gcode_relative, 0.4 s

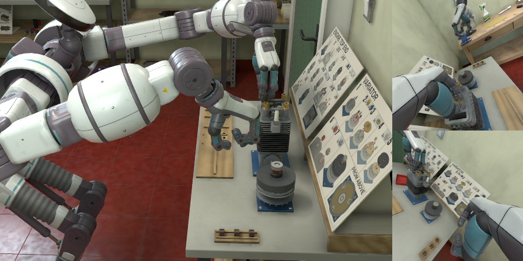R 719 -525 287, 0 0 -100, 94 34 0, 9, tips 24 37 133, 26 79 135, 9 54 93. L 816 -108 241, 2 -4 -100, -27 96 -4, 3, tips 21 -48 153, 34 -71 155, 8 -70 154. Base. Camera 686 -1513 896, -5 87 -49, 100 5 -1

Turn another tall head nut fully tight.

T1 G91 G1 X0.0 Y0.0 Z0.0 A0.0 B0.0 C0.0 S9.0
T2 G91 G1 X0.0 Y0.0 Z0.0 A0.0 B0.0 C0.0 S9.6
T2 M100 (thumb) 1.6 10.2 2.4
T2 M100 (index) 1.3 -7.2 1.4
T2 M100 (middle) -0.4 -6.6 1.1
